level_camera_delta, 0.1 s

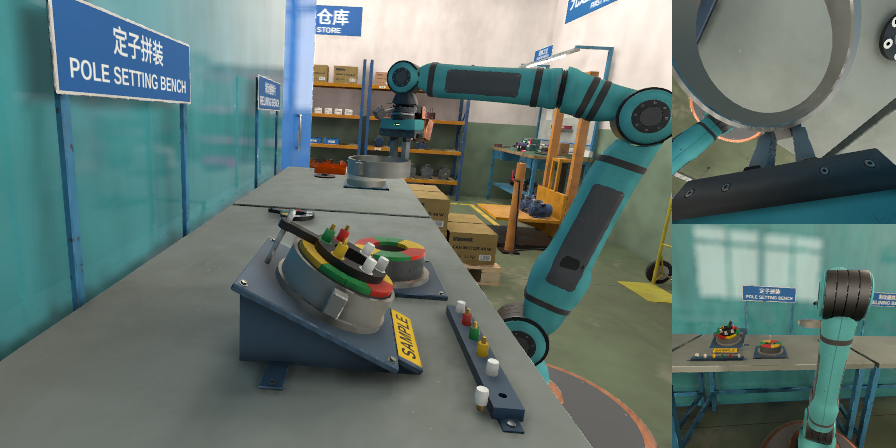R 178 118 1227, 1 100 1, -76 0 65, 21. Base. Camera 321, 1 23 97, 100 -6 0

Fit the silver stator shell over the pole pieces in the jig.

R487522433498481500488 B500500500
